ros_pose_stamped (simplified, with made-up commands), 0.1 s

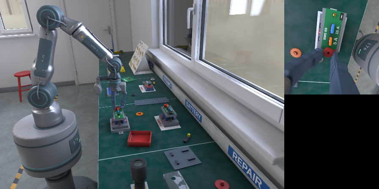R 410 58 94, -8 -1 -100, -99 -12 8, 24. Base. Camera 647 -1026 629, -7 92 -39, 100 5 -5
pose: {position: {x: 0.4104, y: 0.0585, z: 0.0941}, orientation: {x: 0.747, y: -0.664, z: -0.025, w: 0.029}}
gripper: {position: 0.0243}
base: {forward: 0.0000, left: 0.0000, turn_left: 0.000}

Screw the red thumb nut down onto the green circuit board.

pose: {position: {x: 0.4167, y: 0.0638, z: 0.0940}, orientation: {x: 0.546, y: -0.837, z: -0.035, w: 0.019}}
gripper: {position: 0.0185}
base: {forward: 0.0001, left: -0.0002, turn_left: 0.000}
